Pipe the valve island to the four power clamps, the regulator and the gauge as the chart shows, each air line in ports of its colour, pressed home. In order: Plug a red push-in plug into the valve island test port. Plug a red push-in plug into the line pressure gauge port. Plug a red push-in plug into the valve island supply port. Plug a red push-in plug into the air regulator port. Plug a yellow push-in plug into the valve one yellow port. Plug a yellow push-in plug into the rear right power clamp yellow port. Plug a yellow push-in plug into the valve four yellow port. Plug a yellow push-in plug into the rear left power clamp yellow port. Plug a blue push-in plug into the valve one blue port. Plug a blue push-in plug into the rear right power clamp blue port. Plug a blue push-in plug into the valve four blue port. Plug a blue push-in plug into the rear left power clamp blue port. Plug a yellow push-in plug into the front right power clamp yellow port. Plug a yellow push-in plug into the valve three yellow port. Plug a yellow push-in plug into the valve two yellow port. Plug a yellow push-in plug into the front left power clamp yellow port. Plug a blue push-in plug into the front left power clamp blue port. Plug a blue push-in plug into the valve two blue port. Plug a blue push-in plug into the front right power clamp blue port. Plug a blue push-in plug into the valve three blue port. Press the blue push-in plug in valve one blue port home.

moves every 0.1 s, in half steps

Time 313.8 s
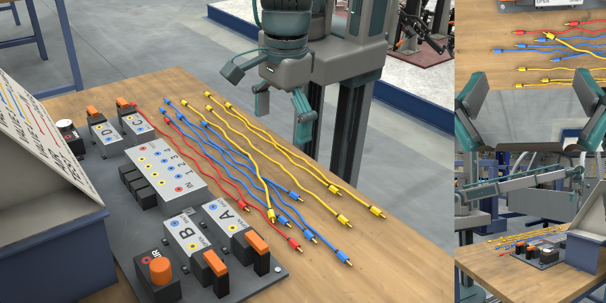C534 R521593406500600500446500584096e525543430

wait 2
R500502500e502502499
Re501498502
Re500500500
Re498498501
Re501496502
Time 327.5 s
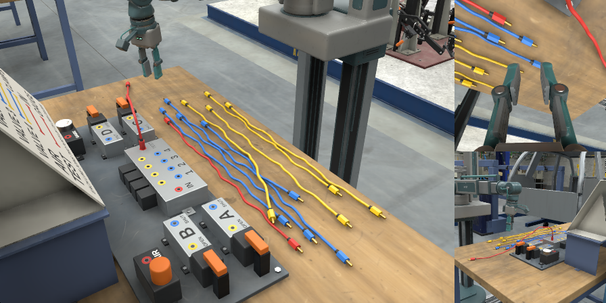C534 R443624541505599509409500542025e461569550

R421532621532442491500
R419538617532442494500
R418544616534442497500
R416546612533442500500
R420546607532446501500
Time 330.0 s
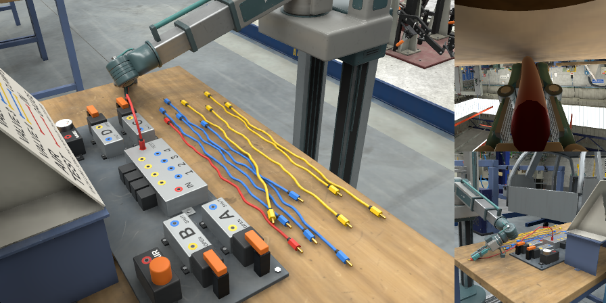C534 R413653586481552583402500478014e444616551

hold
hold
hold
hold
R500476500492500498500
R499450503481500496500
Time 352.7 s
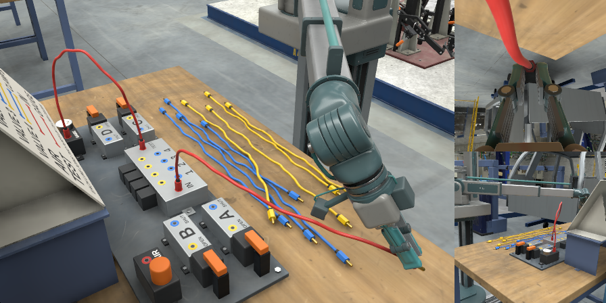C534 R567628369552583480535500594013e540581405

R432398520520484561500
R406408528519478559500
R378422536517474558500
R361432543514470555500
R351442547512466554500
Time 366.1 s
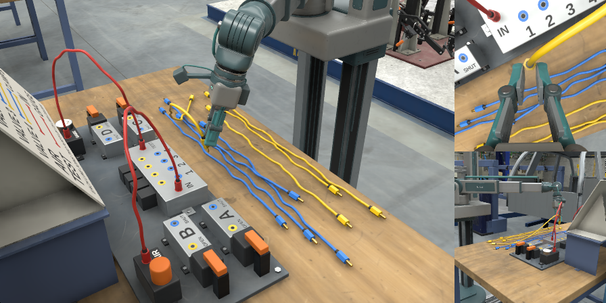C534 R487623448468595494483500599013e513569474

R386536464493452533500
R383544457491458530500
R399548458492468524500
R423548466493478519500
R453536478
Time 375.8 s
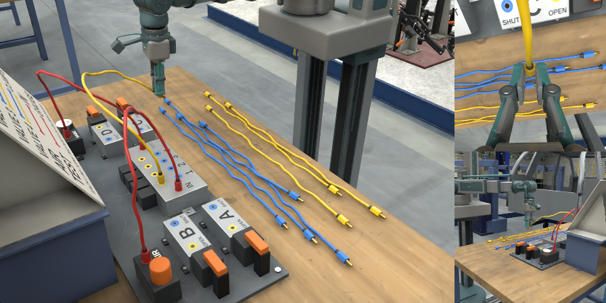C534 R452622507492600498463499593012e474567526

R431506452483540551500
R415516465485532558500
R402524478487526561500
R394528488489522564500
R390532493490520566500
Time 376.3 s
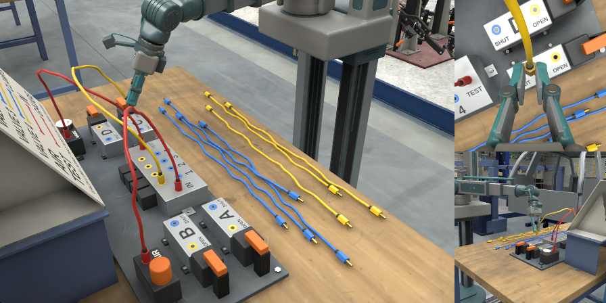C534 R435625500454589494486499599012e477575522

R393534493492516565500
R406540495494512554500
R426542496498508542500
R453534497499506524500
hold
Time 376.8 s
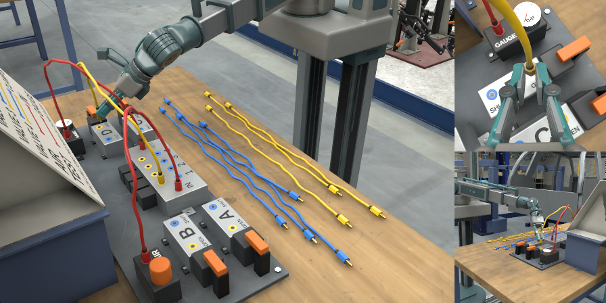C534 R417633498426567496495500600012e475591519

hold
R498502501501500502500
hold
hold
hold
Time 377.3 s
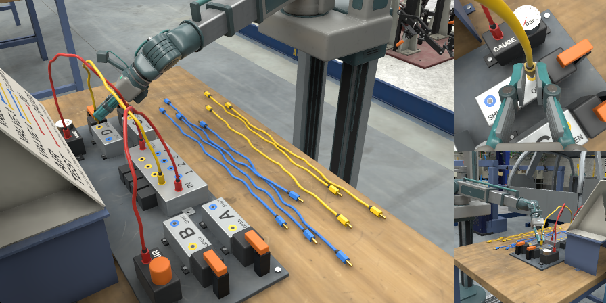C534 R416633498425566497496500600012e475593519

hold
R499508503
R499514503
R499518503
R499520503
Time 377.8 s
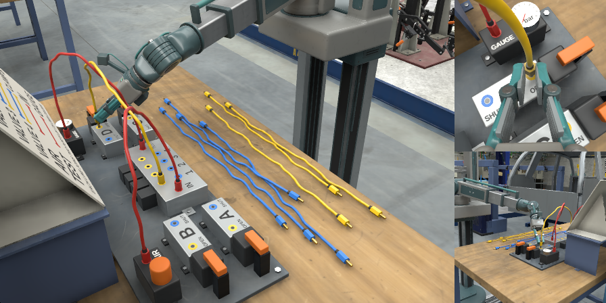C534 R416636499425566497496500600012e475594519

R500522500
R500524500
R498528501
R498530501
R498524501
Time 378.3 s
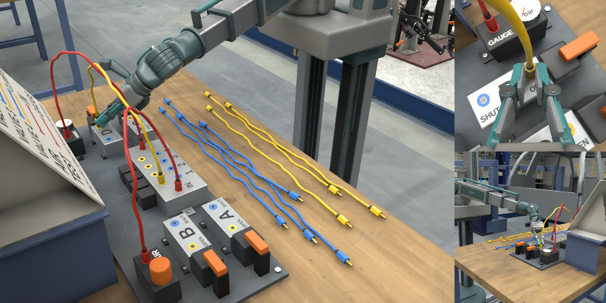C534 R417639499424565496495500600012e475598519

hold
R498506501
R498500501
R498498501
hold
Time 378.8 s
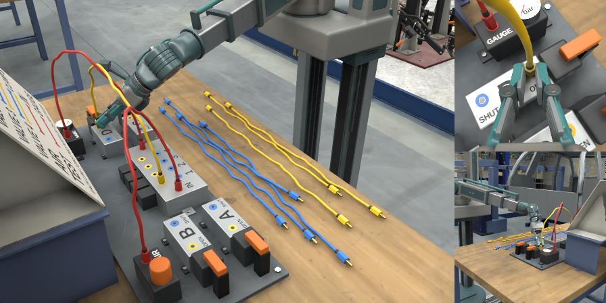C534 R416639499425566496495500600012e475598519

hold
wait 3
R500498500501500502510
R500498500501500502508
hold
hold
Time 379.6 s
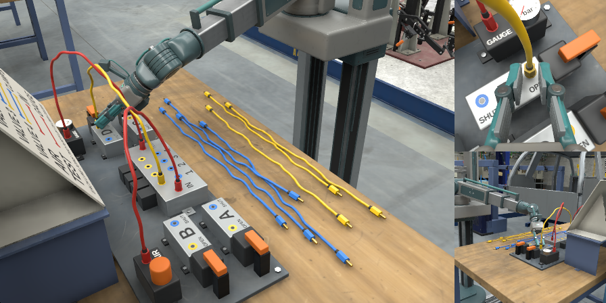C534 R416639499425566497495500600020e475598519

hold
hold
R511494502501500497500
R530484502501500494500
R556474502500500486500
R579468504501500473500
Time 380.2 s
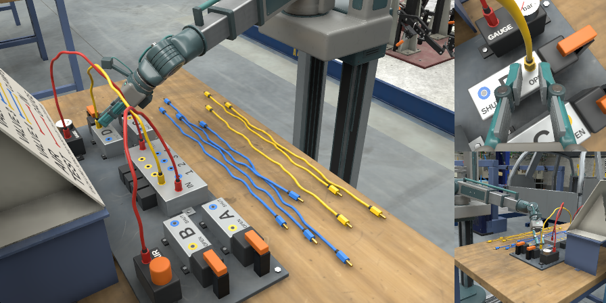C534 R420637499427568497496499600020e478595519

R593466504500500457505
R599470505502502444500
R600474504503500436500
R602478503503500431500
R602478503502500430500
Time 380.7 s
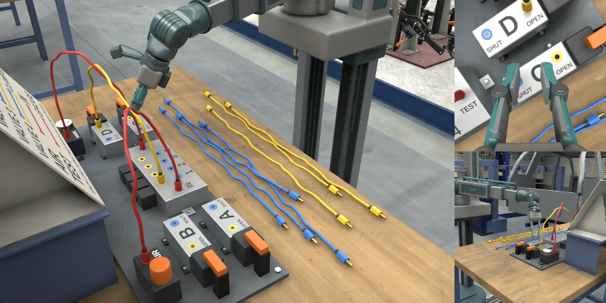C534 R440631500455589499496499600025e481580520

R602478503502500427500
R600478504504498428500
R599482505504494428500
R589486511505482437500
R574494521505464449500
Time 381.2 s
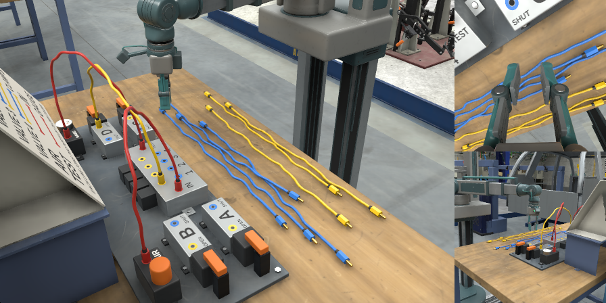C534 R458628501497600500494500600025e475571520

R554502532508450464500
R538508537506438477500
R530512538506434484500
R525514539506432487500
R523514540507432488500
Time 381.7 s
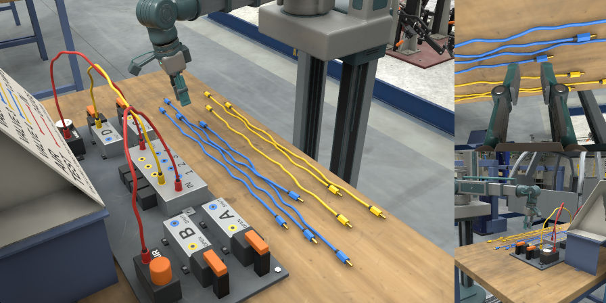C534 R469629508517598510454499589025e475573521

R522512538506432491500
R524512537507432493500
R524512537507430493500
R525514539510430493500
R524514537510430493500
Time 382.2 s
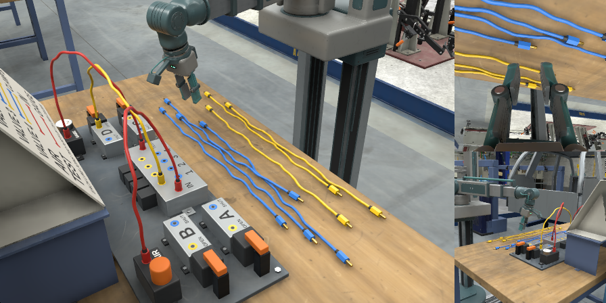C534 R473631516515596523417500556025e480576522

R524512537511432495500
R524512537509432496500
R526512536511432498500
R527514537511432498500
R527514537512432500500
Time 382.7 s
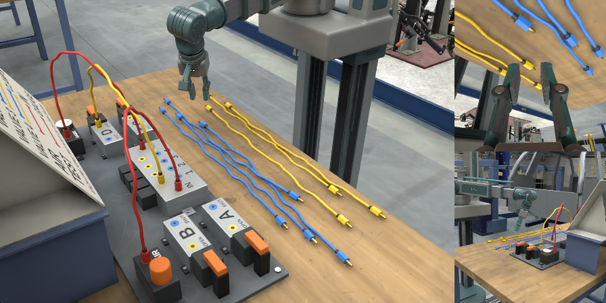C534 R478634523503594534401499512025e491580524

R527512537512432500500
R524512537510430501500
R526512536511430502500
R529514541509434503500
R532516546509442503500
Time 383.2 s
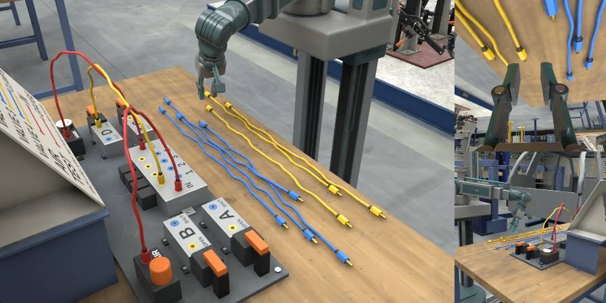C534 R484637531485591539407500464025e505583530

R527514542507456503500
R519508528
hold
hold
hold
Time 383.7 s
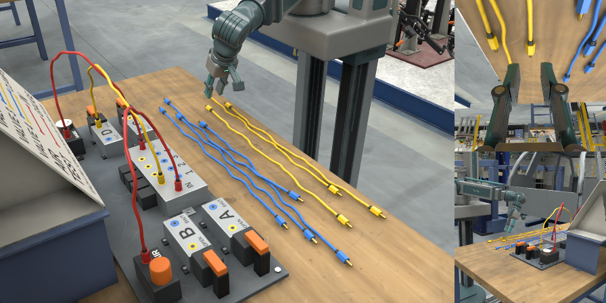C534 R487639536476590537416500446025e513585537

hold
R498510504512500507497
R495522508524502515500
R492534513537502524500
R490540514545502528500
R488544518551504531500
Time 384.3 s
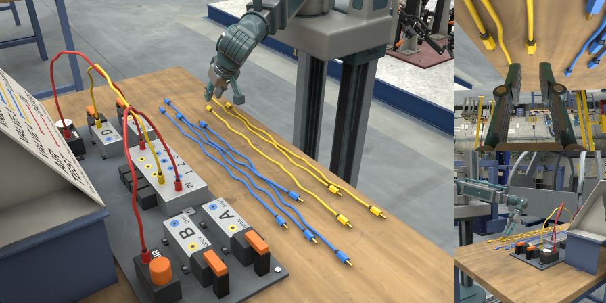C534 R486643538468579552415500447022e516594531

R488546518554504532500
R489548512545502525500
R494546506532502520500
R498534504519500511500
R501522502509500506478
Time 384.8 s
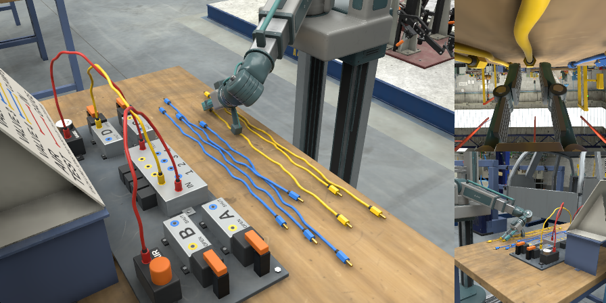C534 R484652541457554572414500449022e518613521

R500510500
hold
hold
hold
hold
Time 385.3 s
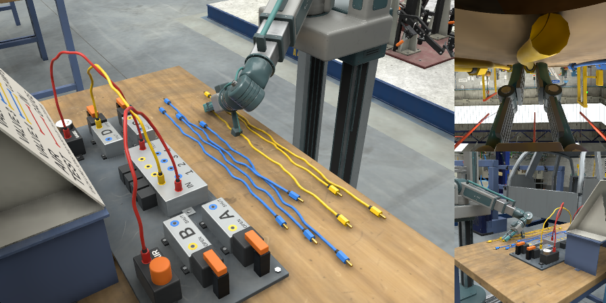C534 R484653541456553573414500449014e518615521

hold
hold
R495472489493500497500
R487442477487500492500
R479410457476504485500
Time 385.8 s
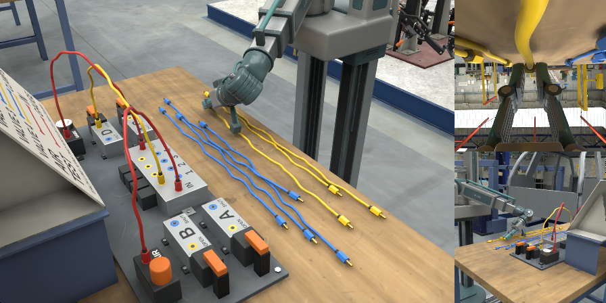C534 R483648538458557570414500449013e517611520

R472398439465510480500
R471406426457522478500
R472424420453532478500
R478446422454542480500
R481462424454548485500
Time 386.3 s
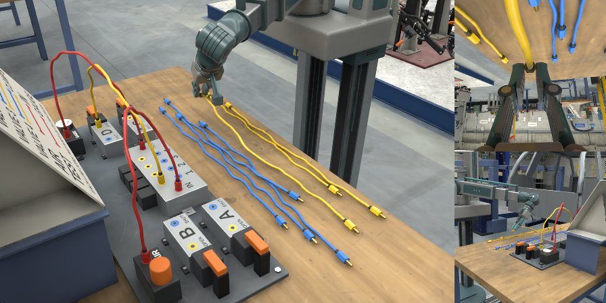C534 R478632524480581555406500466013e504586515

R484472427454550487500
R485476429453552490500
R486476428452552493500
R487478429452552496500
R489478428452550500500
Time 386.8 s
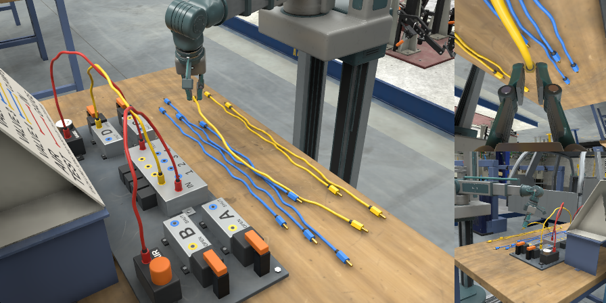C534 R475627509500596529400500502013e490574513

R490478430450550504500
R492478429451552508500
R494480428453552512500
R492480426454552513500
R491482424454550518500
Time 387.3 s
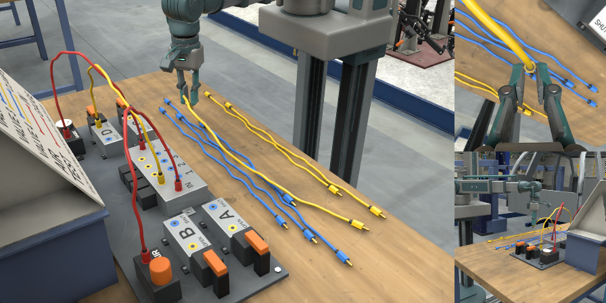C534 R474623494498600496407500537013e489568517

R483488423455550522500
R472496416457550526500
R447510408461548528500
R426524400464544528500
R408536400469538530500
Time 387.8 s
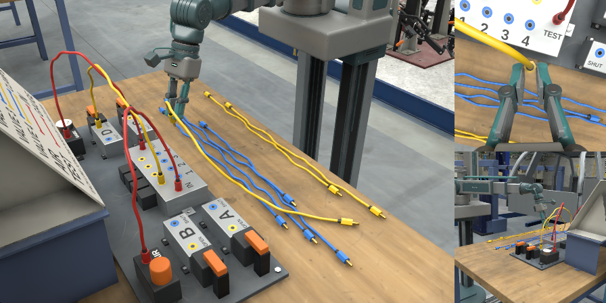C534 R465624476475593473425499566013e493571514

R403544406475532528500
R413550421480524525500
R432550439486516519500
R458538465492510513500
hold
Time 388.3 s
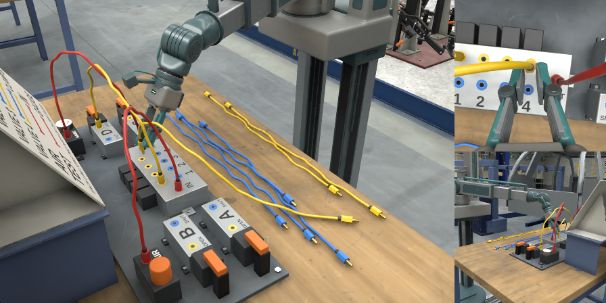C534 R450633463459585467436498577013e487583503

R492508495
hold
hold
hold
R500500500
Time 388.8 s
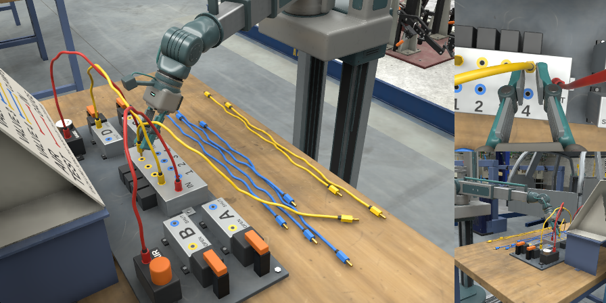C534 R450633462458585467436498577013e487584502

hold
R500506500499498498500
R498512501496498498500
R498516501
R498520501
R500522500
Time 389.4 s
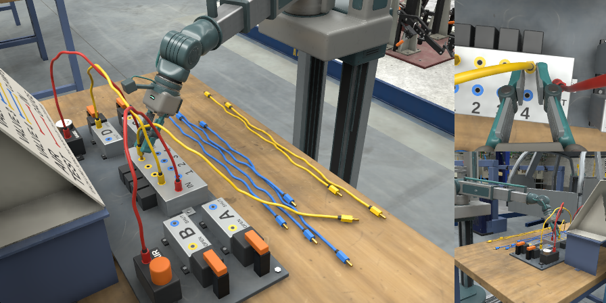C534 R449636463459584466435500576013e486586503

R500524500
R500526500
R499528498
R499524498
R499520498
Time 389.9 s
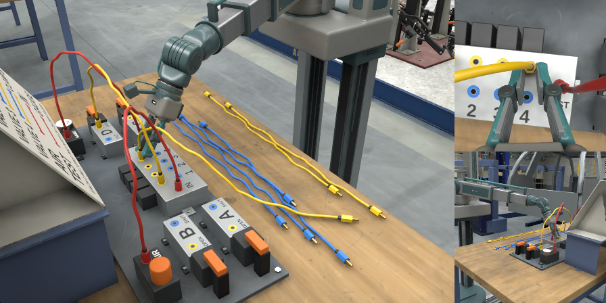C534 R450639463458584465435500576013e487589503

R499508498
R499498498
hold
R500496500
hold
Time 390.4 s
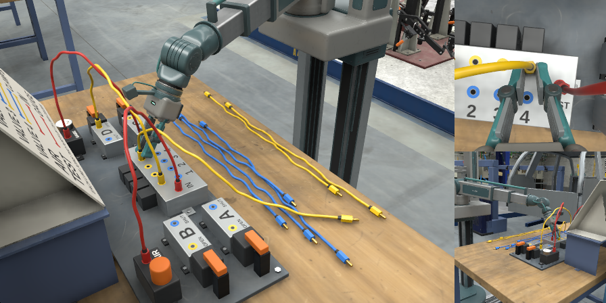C534 R450639463459585466435500576013e486589503

hold
hold
hold
hold
hold
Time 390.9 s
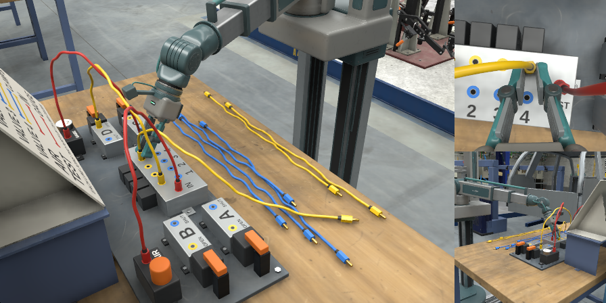C534 R450639463459585466435500576013e486589503

hold
R500498500500500500510
R500498500500500500506
hold
hold
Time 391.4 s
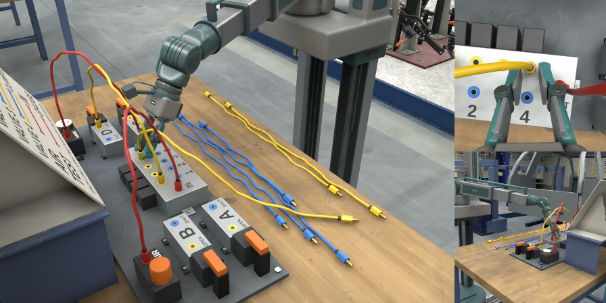C534 R449639462459585466435500576020e486588503

hold
hold
R509494506502500499500
R522484519502500496500
R541472533510500489500
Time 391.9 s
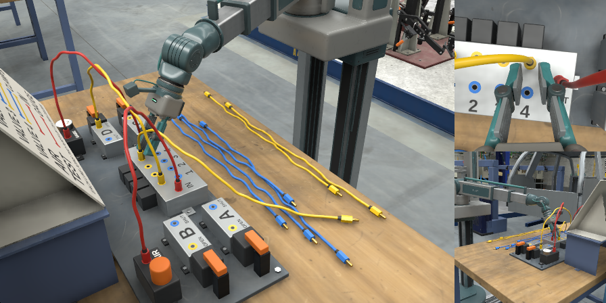C534 R451638463460585466435500576020e487587503

R557466547517500479500
R567464555525500469505
R569468558533500459500
R569470558539500453500
R569474558543500448500
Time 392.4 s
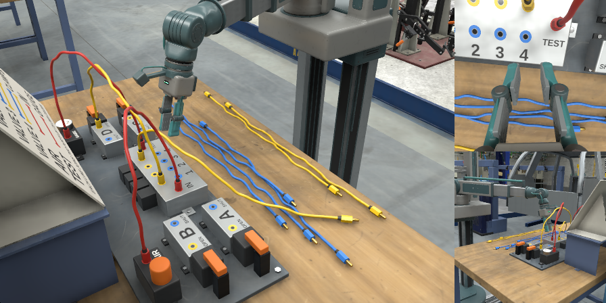C534 R464631475482597485435500576025e489577505

R575474546544504447500
R588474529542508447500
R604474494534518454500
R615480454526528464500
R625486421519536474500
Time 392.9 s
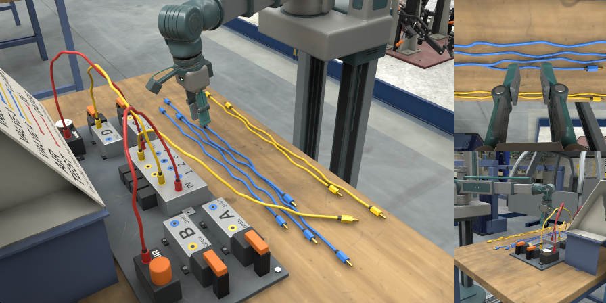C534 R481626477511599507442501581025e488571495

R628488400513542480500
R631490393508544483500
R630494392506544484500
R630500392506544484500
R629506390505544482500
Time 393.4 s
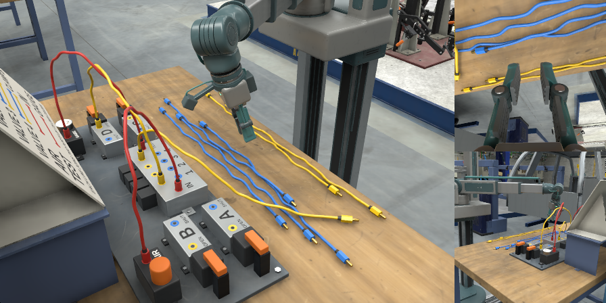C534 R510625455527596508471500596025e502571475

R627516391504546483500
R627526391501546483500
R625538395501546483500
R623548396499544484500
R618556402499542484500
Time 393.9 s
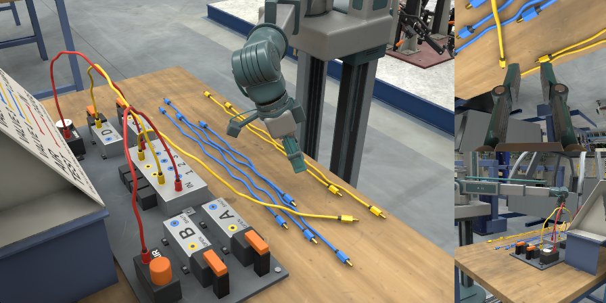C534 R536631433539592500502499600025e518577459

R607556409498536487500
R583546429498526489500
R551530457
hold
hold
